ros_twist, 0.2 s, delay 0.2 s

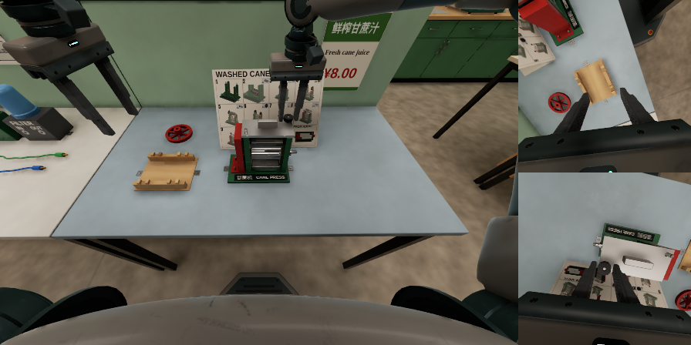R 598 -91 1058, 1 0 -100, -6 100 0, 37. L 479 332 1130, 0 0 -100, -97 26 0, 69. Base. Head 0 52. Camera 130 1 1380, 61 0 -80, 0 -100 0

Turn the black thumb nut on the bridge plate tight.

right_twist: {linear: {x: -0.001, y: 0.002, z: 0.000}, angular: {x: -0.05, y: 0.00, z: 2.06}}
right_gripper: {position: 0.037}
left_twist: {linear: {x: 0.000, y: 0.000, z: 0.000}, angular: {x: 0.00, y: 0.00, z: 0.00}}
left_gripper: {position: 0.069}
cmd_vel: {linear: {x: 0.000, y: 0.000}, angular: {z: 0.00}}
head: {pan: 0.00, tilt: 0.00}
